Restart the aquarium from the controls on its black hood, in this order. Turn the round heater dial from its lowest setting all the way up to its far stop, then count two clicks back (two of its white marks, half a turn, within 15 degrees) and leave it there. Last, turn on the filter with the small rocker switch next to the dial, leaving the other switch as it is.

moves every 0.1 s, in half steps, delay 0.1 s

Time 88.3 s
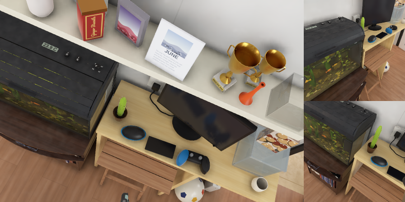C565 R505736259489555582597489520152t500408677i515590678m485590678e499736122 L369743308582539542548492413152t500592677i515409678m485409678e293741196

hold
R500502510t500504500i500497500m500497500
R500506527502498500500t500507500i500493500m500493500
R500512549502494500500t500510500i500490500m500490500
R498518566504492499500t500510500i500489500m500489500
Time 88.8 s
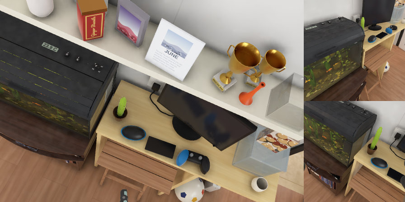C565 R505737263488555583597489521149t500414677i515585679m485585679e499735124 L369743308582539542548492413152t500592677i515409678m485409678e293741196

R497522583504492499500t500509500i500489500m500489500
R498524593506490499500t500508500i500489500m500489500
R499526599506490499500t500506499i500490499m500490499
R499528599506490499500t500506499i500490499m500490499
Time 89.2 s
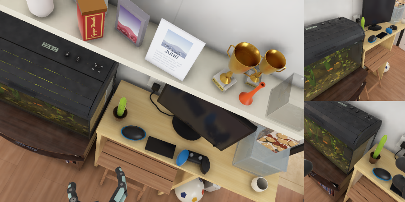C565 R504742281482553583595488528124t500425677i515571679m485571679e505728136 L369743308582539542548492413152t500592677i515409678m485409678e293741196

R497528597508490498500t500506500i500489500m500489500
R497528597508490498500t500507500i500489500m500489500
R499528599508490498500t500508500i500488500m500488500
R499528599506490499500t500509500i500488500m500488500
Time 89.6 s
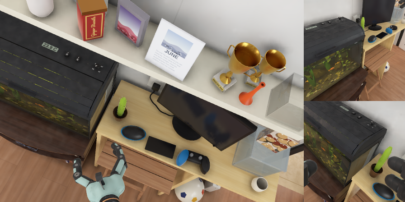C565 R504748303476550583592486535104t500432677i515559678m485559678e509722154 L369743308582539542548492413152t500592677i515409678m485409678e293741196

R498526595506492499500t500509500i500488500m500488500
R499524589506492501500t500509500i500488500m500488500
R500524584506492501500t500509500i500488500m500488500
R498522587508492498500t500509500i500488500m500488500
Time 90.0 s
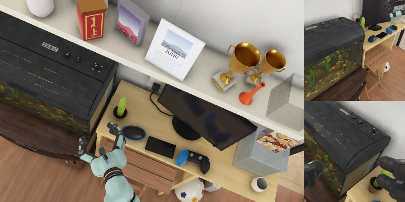C565 R503754323471548583590484541079t500443677i515545678m485545678e505716176 L369743308582539542549492413152t500592677i515409678m485409678e293741196

R499524591508492498500t500510500i500495500m500495500
R500524595506492499500t500510500i500495500m500495500e458500617
R499524597506490499500t500511500i500496500m500496500e467512619
R497524599508490498500t500511500e479524616
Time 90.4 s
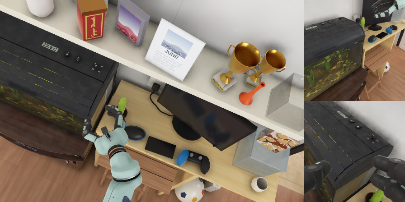C565 R503759343466546582586481547059t500454677i515536678m485536678e496714200 L369743308582539542549492413152t500592677i515409678m485409678e293741196

R500524601508490500500t500503500
R500522601508490500500t500510498i500491498m500491498
R500520601508492500500t500502500i500500501m500500501
R498518601506492501500t500504500i500498500m500498500
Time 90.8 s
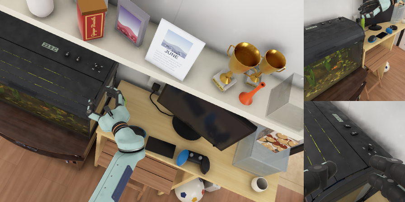C565 R502764364459543581582478553044t500464676i515530677m485530677e493721226 L369743308582539542549492413152t500592677i515409678m485409678e293741196

R497516599506490499500t500500501i500504501m500504501
R499514591506492499500
R500510576506494501500
R501504553506496501500
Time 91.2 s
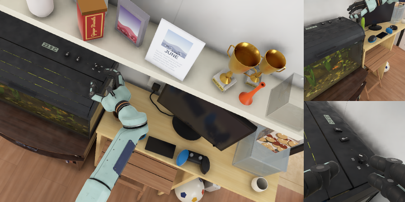C565 R501768385454541579578476558045t500465677i515533678m485533678e494736248 L369743308582539542549492413152t500592677i515409678m485409678e293741196

R500502535
R500500518504500501500
hold
hold
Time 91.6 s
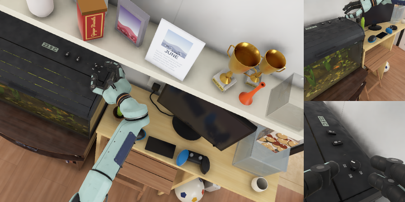C565 R501768391453539579577475559045t500465677i515533678m485533678e496745256 L369743308582539542548492413152t500592677i515409678m485409678e293741196

R502498500500500500500
hold
hold
R498504507t500502500i500498500m500498500
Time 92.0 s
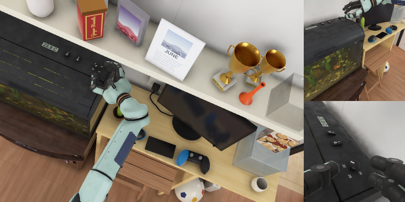C565 R501768391453539579577475559045t500465677i515533678m485533678e496745256 L369743308582539542548492413152t500592677i515409678m485409678e293741196

R492504516t500505500i500494500m500494500
R488508526t500509500i500491500m500491500
R486510528t500511500i500489500m500489500
R486514528t500512500i500489500m500489500
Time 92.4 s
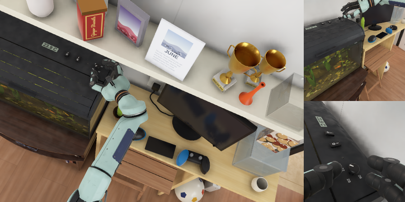C565 R499770395452539579577475559033t500471677i515527678m485527678e496748259 L369743308582539542548492413152t500592677i515409678m485409678e293741196

R484514529t500502499i500498499m500498499
R487514524t500506498i500495498m500495498
R492512518t500502500i500498500m500498500
R497508511t500502500i500499500m500499500
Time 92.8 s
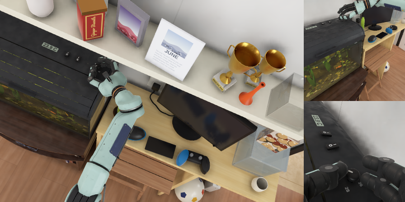C565 R496773401453539579577475559018t500479676i515520677m485520677e495755264 L369743308582539542548492413152t500592677i515409678m485409678e293741196

R498506507t500504499i500497500m500497500
R499504502t500508497i500494498m500493498
R499504502t500504498i500496499m500496499
R500504502500504500500t500503499
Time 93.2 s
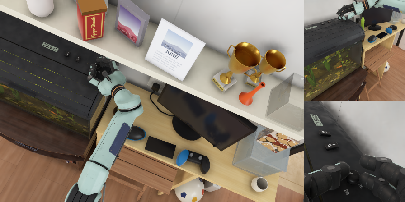C565 R496773402452539579577475559012t500482675i515516677m485518677e495757265 L369743308582539542548492413152t500592677i515409678m485409678e293741196

R500504502500508500500t500503499m500496499
R498502500500514498500t500505499i500499500m500495499
R498502500498522499500t500506498i500498499m500494498e457452477
R496502501495530497500t500507498i500497499m500493498
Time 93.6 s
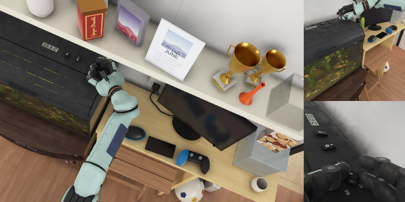C565 R495774402459539582581474553011t500482675i515514676m485518678e492752263 L369743308582539542548492413152t500592677i515409678m485409678e293741196

R494502501493534498500t500508497i500497499m500492497
R496502501491536498500t500508497i500497499
R497502503489538497500t500508497i500497499m500490497
R497502503489538497500
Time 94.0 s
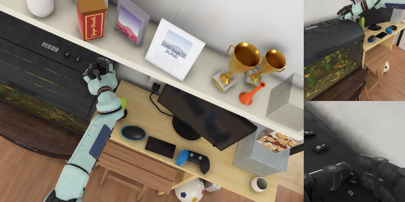C565 R495774402480544588591476533009t500483675i515511675m485518678e480742258 L369743308582539542548492413152t500592677i515409678m485409678e293741196

R497502503491538498500
R499502502494538499500
R499502502496538499500
R499502502498540499500
